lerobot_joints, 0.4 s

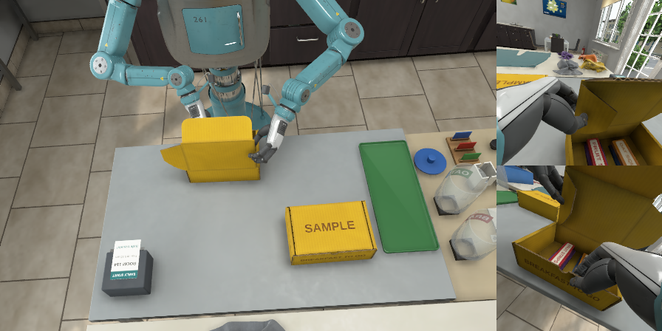R joints 46 30 -69 116 15 -70 85, 450 -22 848, 2 38 -92, 100 -1 1, 0, tips 16 40 124, 21 51 126, 5 52 124. L joints 57 43 -62 96 51 -33 76, 593 102 939, 9 -76 -65, -99 -12 0, 12, tips 15 -38 120, 20 -63 123, 4 -66 123. Torso joints 305. Base. Camera 1286 114 1950, -54 -2 -84, 4 100 -5
{"right_j1.pos": 45.5, "right_j2.pos": 30.4, "right_j3.pos": -69.0, "right_j4.pos": 115.7, "right_j5.pos": 14.7, "right_j6.pos": -69.9, "right_j7.pos": 84.5, "right_grip.pos": 0, "right_thumb_x.pos": 15.9, "right_thumb_y.pos": 40.4, "right_thumb_z.pos": 123.8, "right_index_x.pos": 21.0, "right_index_y.pos": 51.4, "right_index_z.pos": 125.6, "right_middle_x.pos": 5.1, "right_middle_y.pos": 51.8, "right_middle_z.pos": 123.8, "left_j1.pos": 57.3, "left_j2.pos": 42.8, "left_j3.pos": -62.1, "left_j4.pos": 95.5, "left_j5.pos": 51.0, "left_j6.pos": -32.8, "left_j7.pos": 75.8, "left_grip.pos": 12, "left_thumb_x.pos": 15.0, "left_thumb_y.pos": -38.1, "left_thumb_z.pos": 120.0, "left_index_x.pos": 20.4, "left_index_y.pos": -63.1, "left_index_z.pos": 123.1, "left_middle_x.pos": 3.9, "left_middle_y.pos": -66.4, "left_middle_z.pos": 123.3, "t1.pos": 305.3, "forward.pos": 0.0, "left.pos": 0.0, "turn_left.pos": 0.0}

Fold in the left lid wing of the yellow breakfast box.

{"right_j1.pos": 45.0, "right_j2.pos": 30.0, "right_j3.pos": -69.6, "right_j4.pos": 114.3, "right_j5.pos": 14.3, "right_j6.pos": -69.3, "right_j7.pos": 84.4, "right_grip.pos": 0, "right_thumb_x.pos": 20.6, "right_thumb_y.pos": 77.5, "right_thumb_z.pos": 102.3, "right_index_x.pos": 18.5, "right_index_y.pos": 24.3, "right_index_z.pos": 110.5, "right_middle_x.pos": 5.0, "right_middle_y.pos": 41.5, "right_middle_z.pos": 117.6, "left_j1.pos": 57.8, "left_j2.pos": 42.1, "left_j3.pos": -62.2, "left_j4.pos": 95.7, "left_j5.pos": 49.9, "left_j6.pos": -33.4, "left_j7.pos": 77.1, "left_grip.pos": 0, "left_thumb_x.pos": 18.1, "left_thumb_y.pos": -61.4, "left_thumb_z.pos": 110.3, "left_index_x.pos": 20.5, "left_index_y.pos": -40.5, "left_index_z.pos": 115.2, "left_middle_x.pos": 4.6, "left_middle_y.pos": -51.7, "left_middle_z.pos": 119.5, "t1.pos": 304.4, "forward.pos": 0.0, "left.pos": -0.1, "turn_left.pos": 0.0}
